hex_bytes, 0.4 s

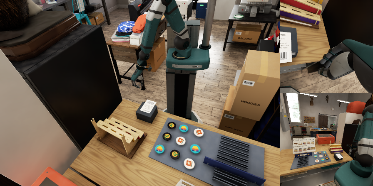R -103 807 943, 21 98 -1, -94 20 -29, 10, tips 15 34 125, 24 59 125, 7 60 125. Base. Camera 1845, -9 68 73, 99 13 0

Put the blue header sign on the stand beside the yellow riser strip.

C977048B27D580958EE42800800800800800800800800800800800800
